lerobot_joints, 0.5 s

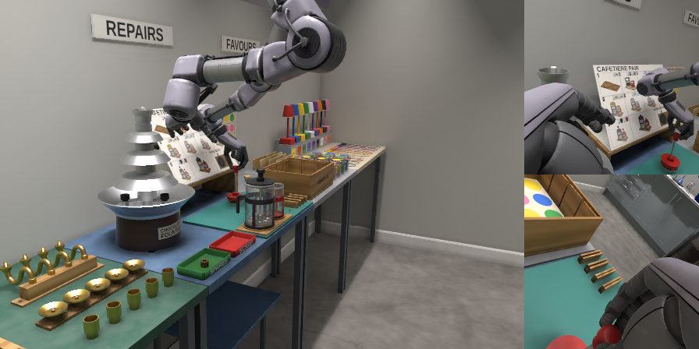R joints 15 2 49 -14 -97 156, 345 -366 166, 1 -1 -100, -90 -43 -1, 14, tips 14 32 124, 22 61 125, 5 62 125, -12 42 56, -28 40 51. L joints -45 5 131 68 -55 -30, 201 81 361, -6 -73 -68, -92 31 -25, 96, tips 15 10 124, 26 -103 125, 5 -104 125, -16 -104 121, -39 -101 104. Torso joints 767. Base. Camera -454 1042 513, 43 -88 -23, -90 -44 1
{"right_j1.pos": 15.1, "right_j2.pos": 2.2, "right_j3.pos": 49.3, "right_j4.pos": -14.0, "right_j5.pos": -97.4, "right_j6.pos": 155.7, "right_grip.pos": 15, "right_thumb_x.pos": 14.3, "right_thumb_y.pos": 32.2, "right_thumb_z.pos": 123.5, "right_index_x.pos": 21.7, "right_index_y.pos": 61.1, "right_index_z.pos": 124.6, "right_middle_x.pos": 5.0, "right_middle_y.pos": 62.1, "right_middle_z.pos": 124.5, "right_ring_x.pos": -11.7, "right_ring_y.pos": 42.5, "right_ring_z.pos": 56.0, "right_little_x.pos": -27.8, "right_little_y.pos": 40.3, "right_little_z.pos": 50.7, "left_j1.pos": -45.1, "left_j2.pos": 5.5, "left_j3.pos": 131.0, "left_j4.pos": 68.4, "left_j5.pos": -54.7, "left_j6.pos": -29.7, "left_grip.pos": 100, "left_thumb_x.pos": 15.1, "left_thumb_y.pos": 10.0, "left_thumb_z.pos": 123.7, "left_index_x.pos": 25.6, "left_index_y.pos": -102.7, "left_index_z.pos": 125.4, "left_middle_x.pos": 5.0, "left_middle_y.pos": -104.4, "left_middle_z.pos": 125.2, "left_ring_x.pos": -16.0, "left_ring_y.pos": -104.5, "left_ring_z.pos": 121.5, "left_little_x.pos": -39.4, "left_little_y.pos": -100.7, "left_little_z.pos": 103.9, "t1.pos": 767.4, "forward.pos": 0.0, "left.pos": 0.0, "turn_left.pos": 0.0}

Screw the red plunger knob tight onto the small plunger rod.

{"right_j1.pos": 18.6, "right_j2.pos": 4.3, "right_j3.pos": 45.6, "right_j4.pos": -4.8, "right_j5.pos": -100.3, "right_j6.pos": 165.8, "right_grip.pos": 17, "right_thumb_x.pos": 14.3, "right_thumb_y.pos": 31.1, "right_thumb_z.pos": 123.5, "right_index_x.pos": 21.7, "right_index_y.pos": 62.2, "right_index_z.pos": 124.7, "right_middle_x.pos": 5.0, "right_middle_y.pos": 63.4, "right_middle_z.pos": 124.7, "right_ring_x.pos": -11.6, "right_ring_y.pos": 42.1, "right_ring_z.pos": 56.3, "right_little_x.pos": -27.5, "right_little_y.pos": 40.0, "right_little_z.pos": 50.9, "left_j1.pos": -45.0, "left_j2.pos": 5.4, "left_j3.pos": 131.1, "left_j4.pos": 68.2, "left_j5.pos": -54.9, "left_j6.pos": -29.5, "left_grip.pos": 100, "left_thumb_x.pos": 15.0, "left_thumb_y.pos": 9.9, "left_thumb_z.pos": 124.0, "left_index_x.pos": 25.7, "left_index_y.pos": -104.3, "left_index_z.pos": 125.2, "left_middle_x.pos": 5.0, "left_middle_y.pos": -104.2, "left_middle_z.pos": 125.3, "left_ring_x.pos": -16.0, "left_ring_y.pos": -104.5, "left_ring_z.pos": 121.5, "left_little_x.pos": -40.0, "left_little_y.pos": -100.7, "left_little_z.pos": 103.9, "t1.pos": 767.3, "forward.pos": -0.1, "left.pos": 0.0, "turn_left.pos": 0.0}
